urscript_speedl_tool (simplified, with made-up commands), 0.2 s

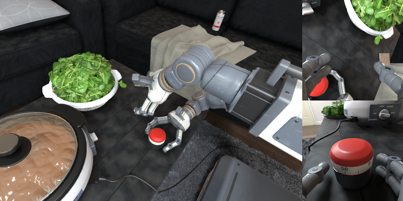R 90 564 364, -73 29 -63, -65 0 76, 80, tips 0 -49 146, 12 48 147, -12 48 147. L 17 391 405, -37 82 43, 6 -44 90, 73, tips 0 46 146, 12 -44 147, -12 -44 147. Camera 585, 8 70 71, 99 -12 0

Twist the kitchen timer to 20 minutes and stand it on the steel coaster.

right: speedl(in_tool([0.000, 0.000, 0.000, 0.00, 0.00, 0.00]), a=5)
right: rq_move(109)
right: set_thumb([0.000, 0.000, 0.000])
right: set_index([0.000, -0.011, 0.000])
right: set_middle([0.000, -0.011, 0.000])
left: speedl(in_tool([0.000, 0.000, 0.000, 0.00, 0.00, 0.00]), a=5)
left: rq_move(108)
left: set_thumb([0.000, 0.000, 0.000])
left: set_index([0.000, 0.000, 0.000])
left: set_middle([0.000, 0.000, 0.000])
